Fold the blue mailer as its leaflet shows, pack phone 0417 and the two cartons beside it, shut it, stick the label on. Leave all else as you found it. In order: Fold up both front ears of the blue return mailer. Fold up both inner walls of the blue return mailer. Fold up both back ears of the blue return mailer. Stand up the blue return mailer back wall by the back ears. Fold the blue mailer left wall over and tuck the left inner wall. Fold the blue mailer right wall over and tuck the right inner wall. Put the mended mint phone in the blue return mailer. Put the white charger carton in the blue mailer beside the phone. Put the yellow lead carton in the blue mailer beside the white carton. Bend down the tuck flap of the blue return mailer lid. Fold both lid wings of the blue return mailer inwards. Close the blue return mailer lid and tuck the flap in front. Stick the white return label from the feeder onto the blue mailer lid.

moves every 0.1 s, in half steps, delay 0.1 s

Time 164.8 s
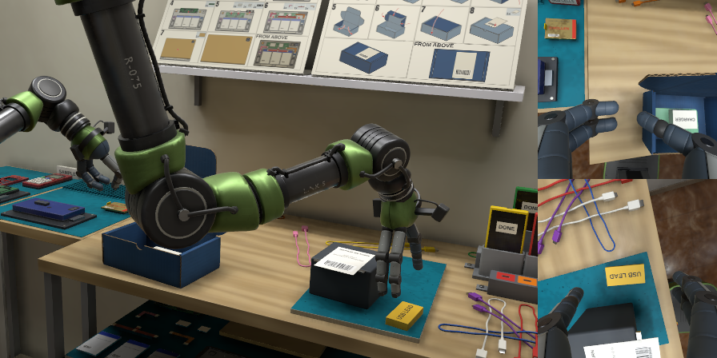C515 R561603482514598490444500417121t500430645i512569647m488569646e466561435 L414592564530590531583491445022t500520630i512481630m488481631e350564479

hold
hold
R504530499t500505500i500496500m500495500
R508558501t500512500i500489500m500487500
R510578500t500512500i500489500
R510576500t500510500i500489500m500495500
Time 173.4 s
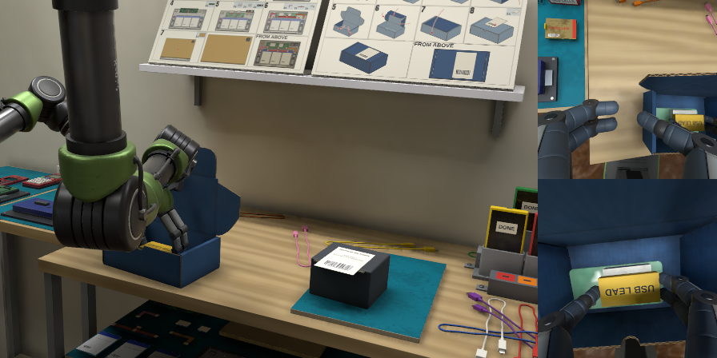C515 R446615535509598515585500448075t500457645i512548647m488549647e445564432 L414592564530590531583491445022t500520630i512481630m488481631e350564479

Rt500499500i500499500m500499500
Rt500498500i500501500m500501500
R500502497t500497500i500503500m500503500
Rt500497500i500504500m500505500
Rt500491500i500506500m500506500
Ri500504500m500503500
Rt500494500i500501500m500499500
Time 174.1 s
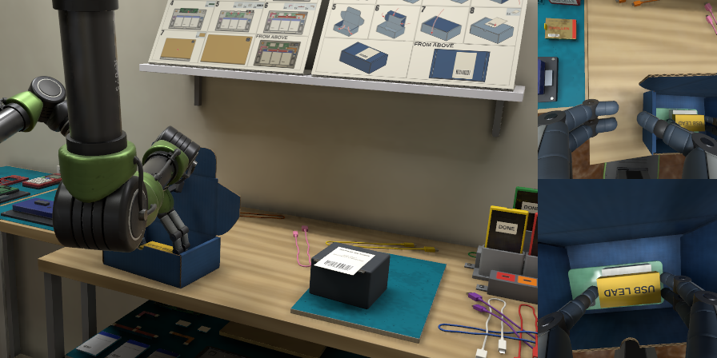C515 R446615535509598515585500448082t500453645i512552647m488553647e445564432 L414592564530590531583491445022t500520630i512481630m488481631e350564479

Ri500499500m500498500
hold
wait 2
R499486498
R499464498
R499442498
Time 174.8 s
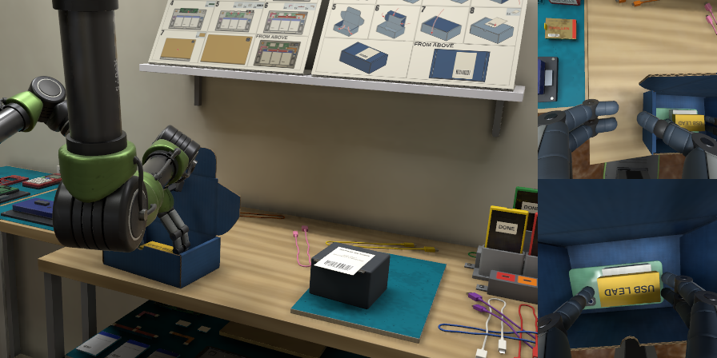C515 R446614535509598515585500448091t500446645i512554647m488553647e445564432 L414592564530590531583491445022t500520630i512481630m488481631e350564479

R499426498
R500432497
R500456497
hold
hold
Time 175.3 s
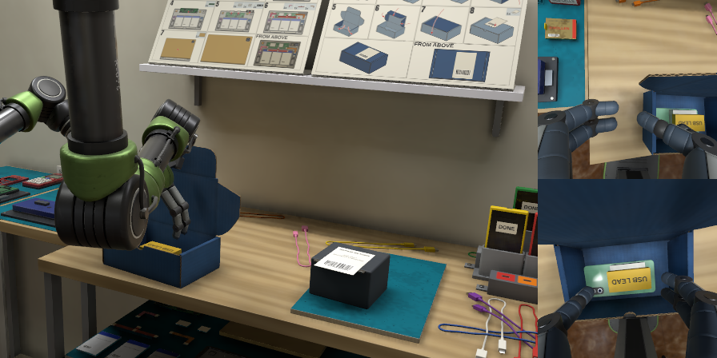C515 R446602535509598515585500448091t500446645i512554647m488553647e445564433 L414592564530590531583491445022t500520630i512481630m488481631e350564479

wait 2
L500500497
R499500498e500488500 Le499488498
Re500476497 Le499476496
Re499464496 L499500498e498464494
Re499458493 Le496458493
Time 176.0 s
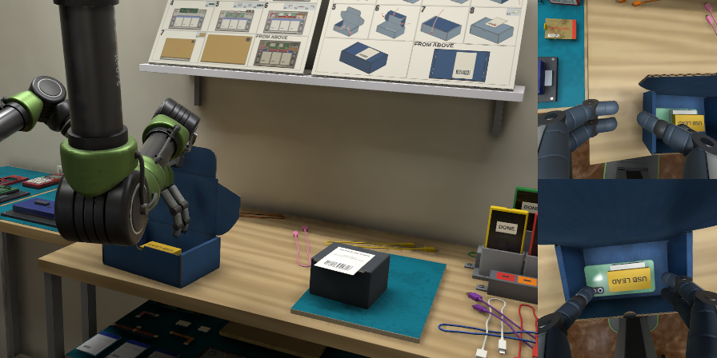C515 R446602535509599515585500448091t500446645i512554647m488553647e445562433 L414592564530590531583491445022t500520630i512481630m488481631e350562479

Re501454494 Le498454494
Re499452496 Le498452494
Re499452496 Le499452496
Re500454497 Le499454496
Re499460498 L500498497e499460498
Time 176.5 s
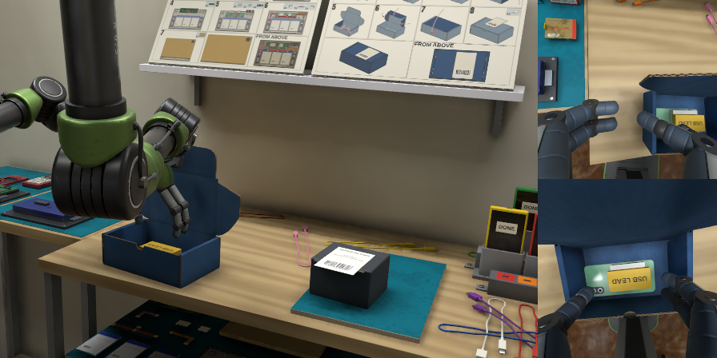C515 R446602535509599515585500448091t500446645i512554647m488553647e445553432 L414592564530590531583491445022t500520630i512481630m488481631e349553478

R500498497e500468500 Le499468498
Re500478500 L500496497
hold
L499498498
hold
